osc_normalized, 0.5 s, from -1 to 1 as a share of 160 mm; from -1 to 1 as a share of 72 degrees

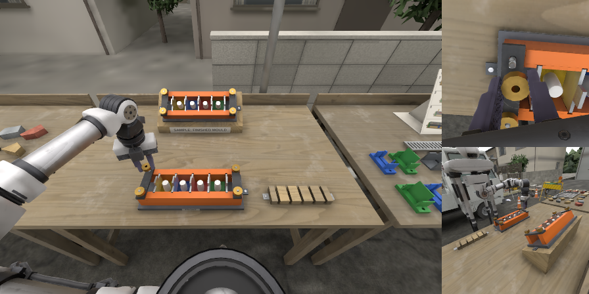R 617 252 111, -1 1 -100, 31 -95 -1, 27. Base. Head 0 45. Camera 251 0 571, 71 0 -71, 0 -100 0

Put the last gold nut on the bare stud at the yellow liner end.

[0.046, 0.017, -0.013, 0.000, 0.000, 0.000, 0.57, 0.000, 0.000, 0.000, 0.000, 0.000]
